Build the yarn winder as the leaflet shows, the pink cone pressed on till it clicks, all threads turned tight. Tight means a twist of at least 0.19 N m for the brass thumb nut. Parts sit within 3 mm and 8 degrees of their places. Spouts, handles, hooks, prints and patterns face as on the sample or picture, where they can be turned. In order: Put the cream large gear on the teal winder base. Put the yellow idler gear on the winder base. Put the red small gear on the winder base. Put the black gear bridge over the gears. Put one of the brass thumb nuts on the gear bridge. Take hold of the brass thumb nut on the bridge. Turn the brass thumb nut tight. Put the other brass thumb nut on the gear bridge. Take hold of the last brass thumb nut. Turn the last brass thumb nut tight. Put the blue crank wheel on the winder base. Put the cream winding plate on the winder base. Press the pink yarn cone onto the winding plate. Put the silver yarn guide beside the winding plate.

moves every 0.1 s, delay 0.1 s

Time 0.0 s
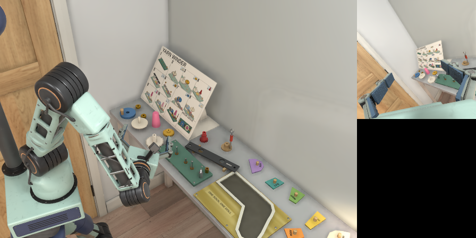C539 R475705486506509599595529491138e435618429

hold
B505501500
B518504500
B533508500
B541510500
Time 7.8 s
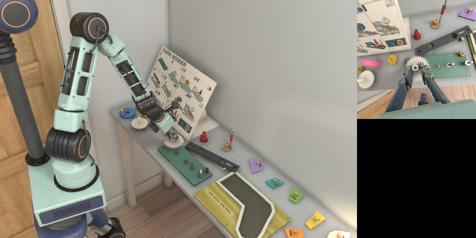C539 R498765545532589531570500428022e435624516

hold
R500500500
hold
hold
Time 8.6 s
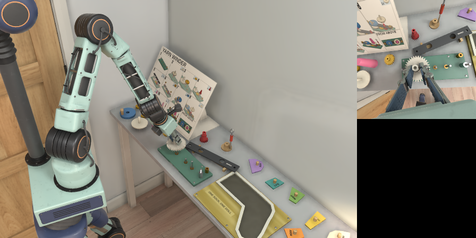C539 R500766543531590532572500431022e439625516

R501507500
R500506500500499500500
R500503500
hold
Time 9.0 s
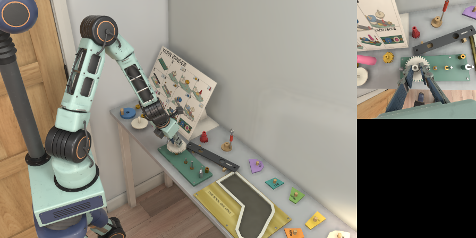C539 R500769543528590533575501434022e441627518

hold
R500507500
R500514500
R500517500
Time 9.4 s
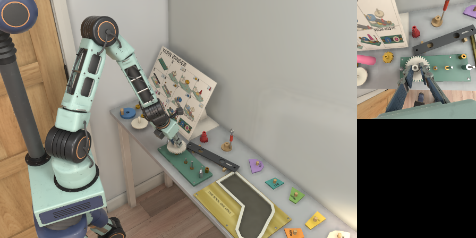C539 R500771543528590533575501434022e442629520

R499517500
R499515500
R499511500
R500505500
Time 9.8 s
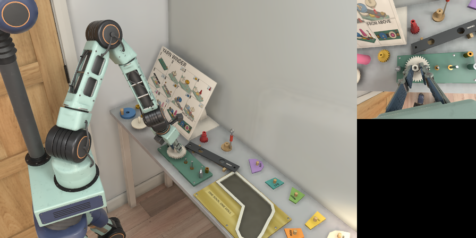C539 R500778543529590533575501434022e443635527

hold
hold
R500502500500500501517
hold
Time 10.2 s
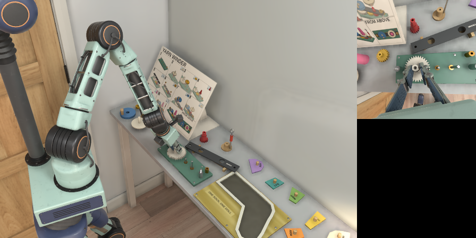C539 R500779543529590533575501434022e443636528

hold
hold
hold
hold
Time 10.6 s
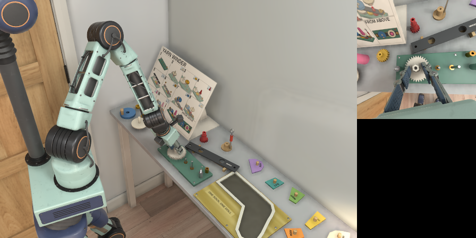C539 R500779543528590533575501434039e444636528

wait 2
R500493500
R500483500
R499469505500501500500
R496462513
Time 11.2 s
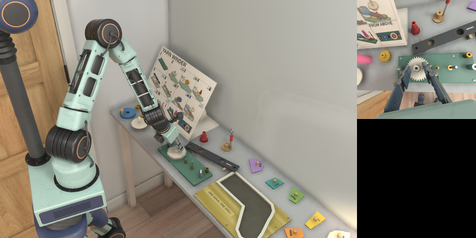C539 R500774543528590533575501433040e443633524

R492472529499503499500
R488488544499505499500
R484503552499505500500
R484510551500505500500
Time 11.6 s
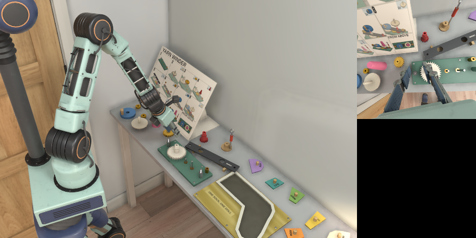C539 R496765558531590531571500430040e438624515

R485513548500505500500
R486514544500505500500
R491512530
R494510518500502500500
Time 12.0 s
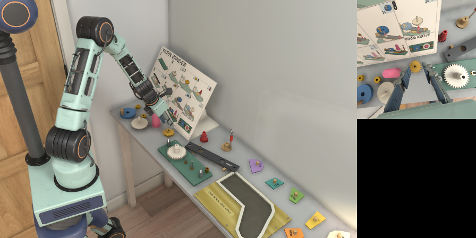C539 R491771578533590527565499424040e437631525

R498505508
hold
R500500500
hold
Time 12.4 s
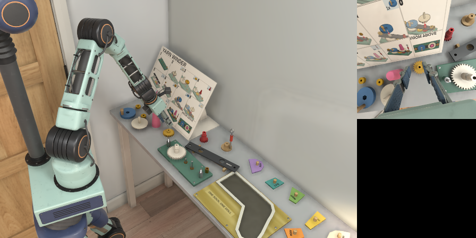C539 R490772581534590527564499423040e436634528

R501501499
R504504498
R507508498
R506517499
